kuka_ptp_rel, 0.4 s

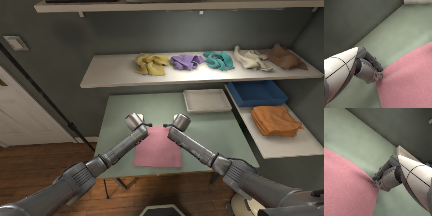R joints 22 14 -44 75 -4 -60 59, 634 -127 819, -4 0 -100, 99 -12 -4, 0, tips 17 40 135, 25 54 136, 6 57 136, -11 52 132. L joints 26 13 -46 71 0 -56 53, 652 100 819, -4 0 -100, -100 1 4, 1, tips 17 -42 134, 25 -61 136, 6 -58 135, -12 -53 131. Torso joints 928. Base. Camera 132 -5 1623, 65 -4 -76, -6 -100 0

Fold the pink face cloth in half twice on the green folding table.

R: PTP_REL {A1 -0.42, A2 0.69, A3 0.72, A4 4.12, A5 0.52, A6 -3.24, A7 -1.11}
L: PTP_REL {A1 -0.54, A2 0.91, A3 0.64, A4 4.51, A5 0.43, A6 -3.47, A7 -0.81}
L: GRIP(0.0)
